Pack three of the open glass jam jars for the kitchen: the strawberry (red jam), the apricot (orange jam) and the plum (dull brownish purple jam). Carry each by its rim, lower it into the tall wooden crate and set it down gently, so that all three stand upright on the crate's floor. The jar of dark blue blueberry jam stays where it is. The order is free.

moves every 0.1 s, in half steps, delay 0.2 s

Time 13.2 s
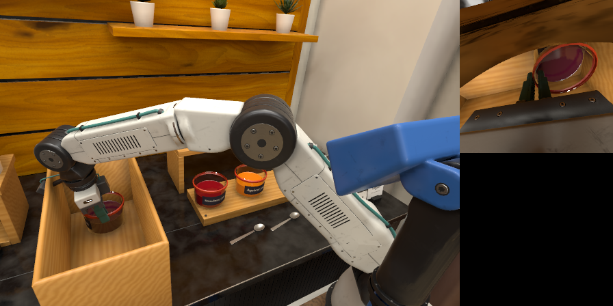C528 R428628382518597514453496588018

R502496499
R500482500
R501460502
R501432502
R503410500
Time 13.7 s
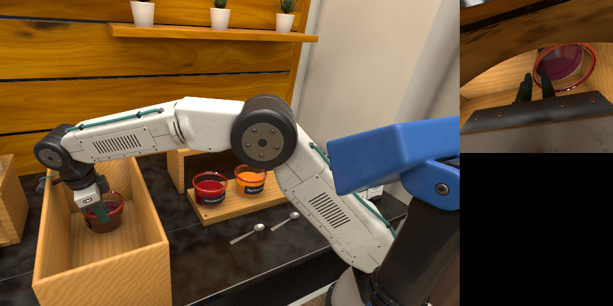C528 R428627382518597514453496588018

R507400503
R515396507
R528398512
R541404517
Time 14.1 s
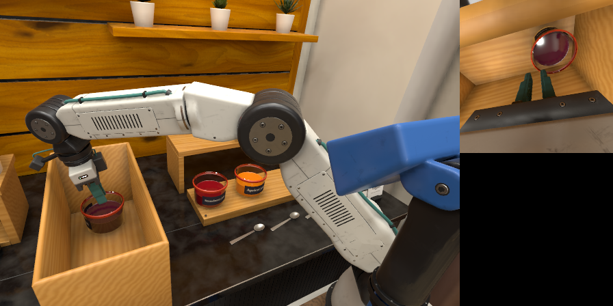C528 R429612382518597514453496588018

R560420527
R577440534
R591464539
R596486540499502498505
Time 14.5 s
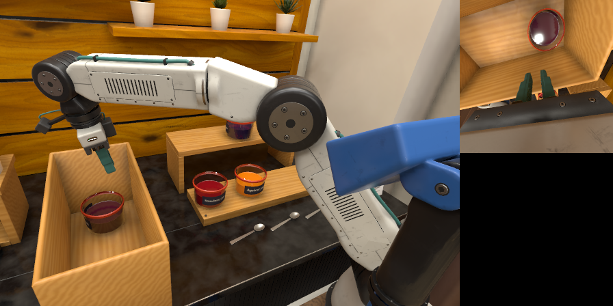C528 R438588386518597514453496588018

R599496541
R600500542499502498510
R599502544
R599502544499502498515
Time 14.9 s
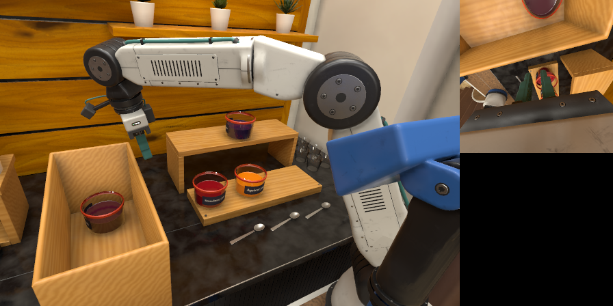C528 R456584394518597513454496589018

R600504542
R599508541499502498503
R597510542
R597512542499502498500
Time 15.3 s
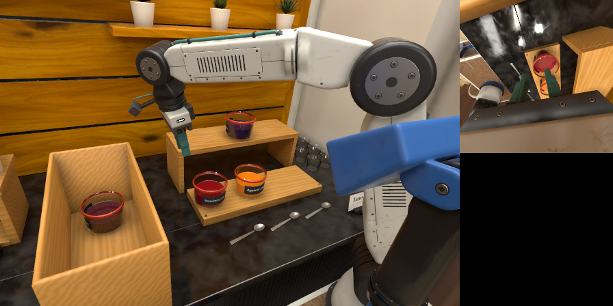C528 R481584404519597512455498589033

R597514542
R597518542499502498500
R596524540
R595530541499502498500
